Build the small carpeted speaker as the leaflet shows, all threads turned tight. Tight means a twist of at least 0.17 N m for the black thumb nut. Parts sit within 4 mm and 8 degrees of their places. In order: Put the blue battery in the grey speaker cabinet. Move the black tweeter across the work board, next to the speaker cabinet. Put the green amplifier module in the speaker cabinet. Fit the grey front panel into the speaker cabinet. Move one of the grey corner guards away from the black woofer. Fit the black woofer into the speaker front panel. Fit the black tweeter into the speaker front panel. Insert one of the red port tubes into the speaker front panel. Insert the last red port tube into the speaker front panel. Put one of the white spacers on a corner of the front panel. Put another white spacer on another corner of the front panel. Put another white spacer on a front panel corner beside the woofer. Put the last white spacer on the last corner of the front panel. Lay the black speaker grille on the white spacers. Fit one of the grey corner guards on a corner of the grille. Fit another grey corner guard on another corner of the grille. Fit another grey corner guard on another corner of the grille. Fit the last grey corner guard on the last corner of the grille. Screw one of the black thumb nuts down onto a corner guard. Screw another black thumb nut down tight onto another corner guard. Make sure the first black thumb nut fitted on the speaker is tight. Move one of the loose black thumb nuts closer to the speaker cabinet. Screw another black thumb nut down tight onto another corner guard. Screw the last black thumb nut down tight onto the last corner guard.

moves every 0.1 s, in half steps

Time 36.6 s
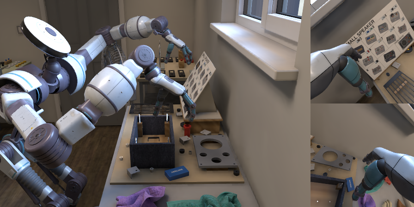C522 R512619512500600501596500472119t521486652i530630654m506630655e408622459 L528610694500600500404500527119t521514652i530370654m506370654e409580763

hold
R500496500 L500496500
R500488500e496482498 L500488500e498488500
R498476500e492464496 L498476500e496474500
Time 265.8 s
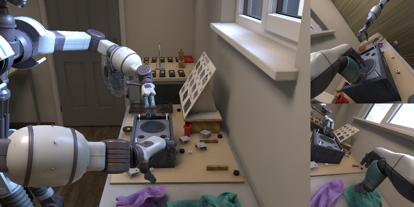C522 R500641456532588534560453565081t521507653i534609655m509608655e370573376 L488649583511590458478544587023t522463653i533420655m509420655e401577700

L498456508492500498500
L499456506492500498500
L499462504492500498500
L500476502494500499500
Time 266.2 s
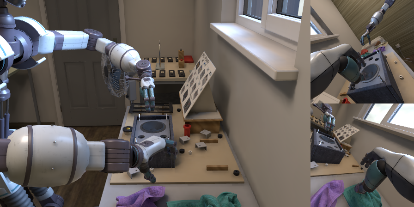C522 R500641456532588534560453565081t521507653i534609655m509608655e370573376 L487640584512587453479549585023t522463653i533420655m509420655e397576703

L500490502
hold
hold
hold
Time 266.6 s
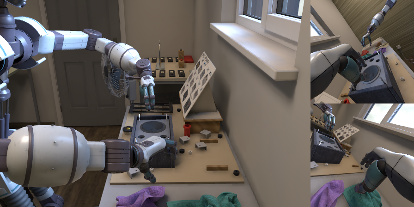C522 R500641456532588534560453565081t521507653i534609655m509608655e370573376 L487639584512587452479550584023t522463653i533420655m509420655e397576703

R490500531t500503500i500496500m500497500 L514500528500494500500
R483500560498502501500t500504500i499498500m500498500 L527502558500488500500
R477498575497502503500t500501500 L532504572500484500500
R480494571495504503500t500502500i500499500m500499500 L530506569500482500500
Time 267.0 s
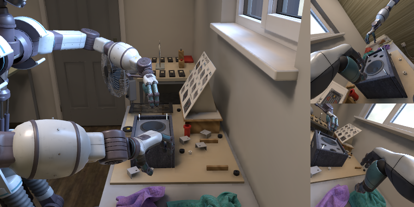C522 R496641467531589532561455565076t521510653i533607655m509607655e372572376 L492639595516587453471550582023t522463653i533420655m509420655e393576705

R479498567497504503500t500507500i500496500m500496499e524470504 L529504565502480500500
R483496560497502503500t500502500i500499500m500499500 L527502558502480500500
R485496552497502503500t500499500 L523502549502484500500
R484498548497502503500 L520504544502484500500
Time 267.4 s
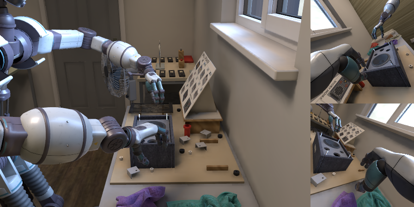C522 R493640479530591530564458565072t521512653i533605655m509605655e378566377 L498640607522587456461549578023t522463653i533420655m509420655e388574707

R485498546497502503500 L520502544502484500500
R486496546497502503500e515514506 L520502544500484500500
R485496554497504503500 L523502549500484500500
R481494569497504505500 L528504563502482500500
